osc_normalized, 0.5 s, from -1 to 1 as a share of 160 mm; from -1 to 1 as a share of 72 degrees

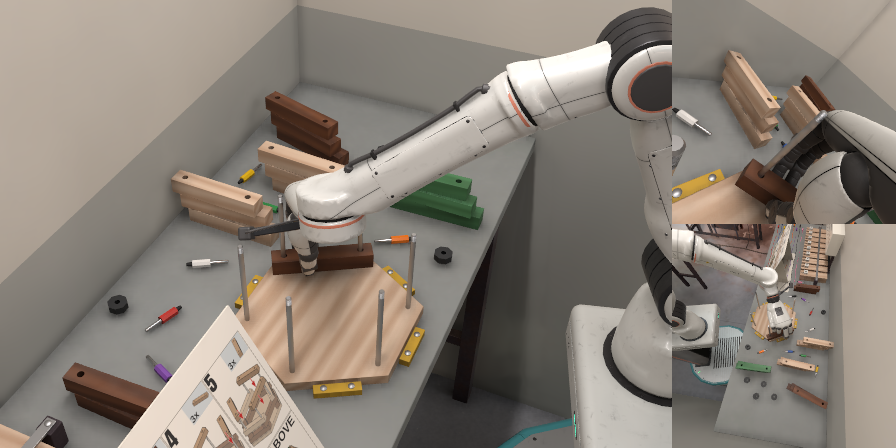R 618 -96 45, 4 -13 -99, 27 -95 14, 25, tips 21 44 176, 33 90 177, 8 90 178, -15 61 80, -31 59 72. Base. Camera 424 879 969, 11 -75 -65, -99 -15 0

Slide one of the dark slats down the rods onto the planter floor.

[-0.001, -0.001, 0.081, 0.000, 0.000, 0.000, 0.39, 0.000, -0.135, 0.023, 0.004, 0.103, 0.011, 0.001, 0.105, 0.015, 0.001, -0.022, 0.027, 0.002, -0.012, 0.025, 0.000, 0.000, 0.000]
